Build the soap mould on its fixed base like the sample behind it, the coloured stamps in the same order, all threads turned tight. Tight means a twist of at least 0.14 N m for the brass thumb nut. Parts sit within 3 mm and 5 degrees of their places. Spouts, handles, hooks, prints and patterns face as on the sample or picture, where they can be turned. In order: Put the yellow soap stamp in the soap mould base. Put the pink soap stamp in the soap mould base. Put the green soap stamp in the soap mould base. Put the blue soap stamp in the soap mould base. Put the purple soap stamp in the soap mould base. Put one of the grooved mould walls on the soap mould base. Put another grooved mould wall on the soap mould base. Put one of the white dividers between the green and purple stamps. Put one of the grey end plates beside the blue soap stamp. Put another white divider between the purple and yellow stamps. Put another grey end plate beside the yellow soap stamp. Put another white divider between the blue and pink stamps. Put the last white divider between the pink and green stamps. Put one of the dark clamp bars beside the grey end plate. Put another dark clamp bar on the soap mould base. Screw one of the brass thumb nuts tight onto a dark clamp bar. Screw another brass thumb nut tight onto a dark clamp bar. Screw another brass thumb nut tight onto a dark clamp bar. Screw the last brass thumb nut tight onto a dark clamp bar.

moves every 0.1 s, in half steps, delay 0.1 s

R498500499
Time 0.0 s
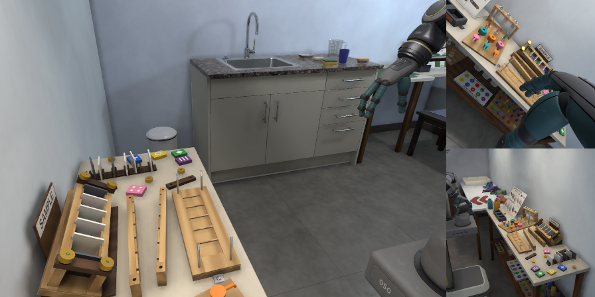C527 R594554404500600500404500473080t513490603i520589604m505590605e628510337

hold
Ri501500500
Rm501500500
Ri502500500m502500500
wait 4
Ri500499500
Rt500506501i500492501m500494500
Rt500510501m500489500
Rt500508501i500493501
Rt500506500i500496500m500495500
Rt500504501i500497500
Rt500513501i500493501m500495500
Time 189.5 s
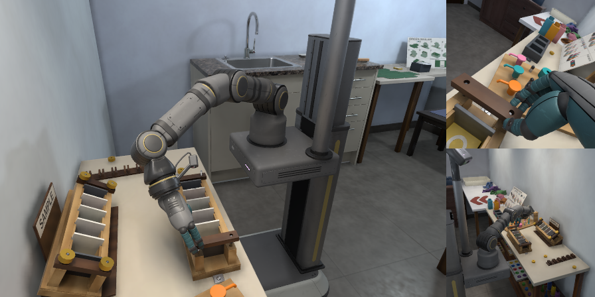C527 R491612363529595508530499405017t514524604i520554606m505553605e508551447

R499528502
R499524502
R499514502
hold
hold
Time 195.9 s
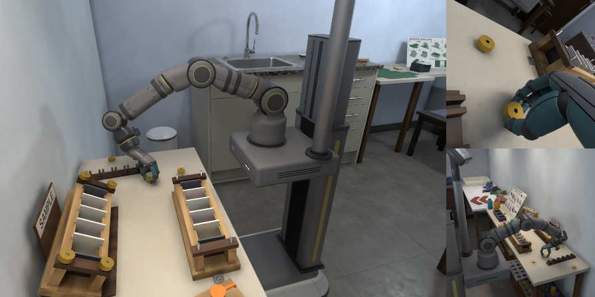C527 R443633456500600500587500451017t513525604i521557605m504554604e486550484

hold
Rm501491497
Ri497486496m501492497
hold
hold
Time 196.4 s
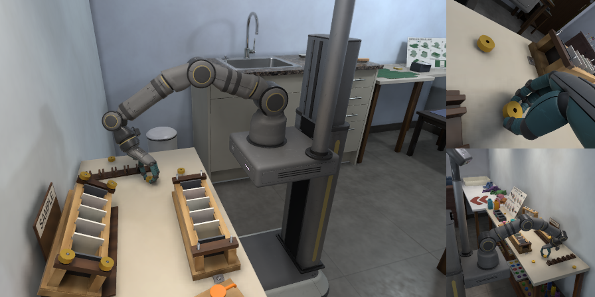C527 R443633456500600500587500451017t514525604i521557605m505554604e486550484

hold
hold
hold
R502482501
R509460499500494500500
R529436489500476500500
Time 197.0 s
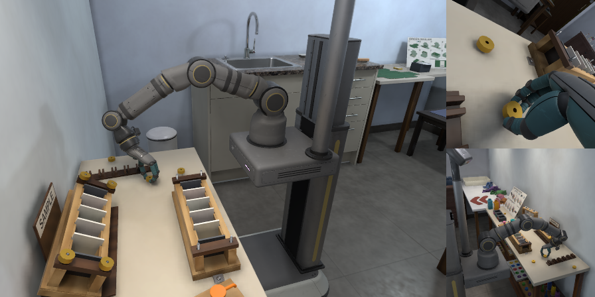C527 R443630456499600500588500452017t515525604i521557605m505554604e486548484

R555420477500454500500
R580418467500434500500
R597422460500420500500
R609432456503410499500
R616440454503404499500
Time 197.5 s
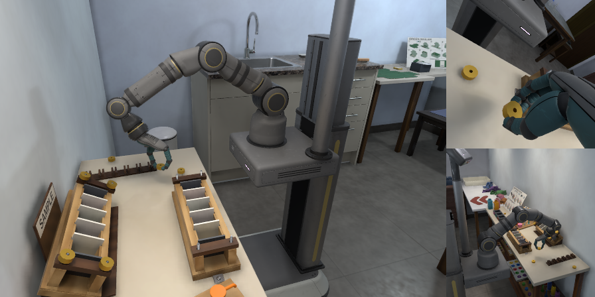C527 R459615450499600499600501495017t515525604i521557605m505554604e496534479

R619448451503400499500e575440463
R621454451501400498500
R617464452501402498500
R606476459501412498500
R576500470501436498500
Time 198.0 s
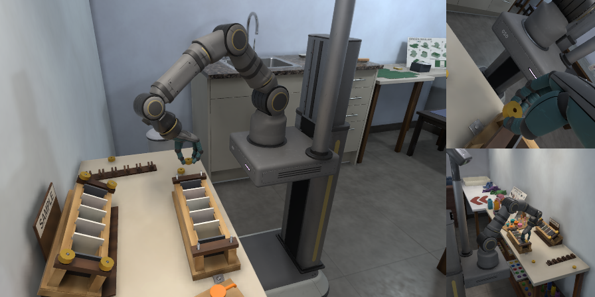C527 R483606440499600500579501561017t515525604i521557605m505554604e511523473

R544518484501464498500
R517522493501484498500
R504514499
hold
hold
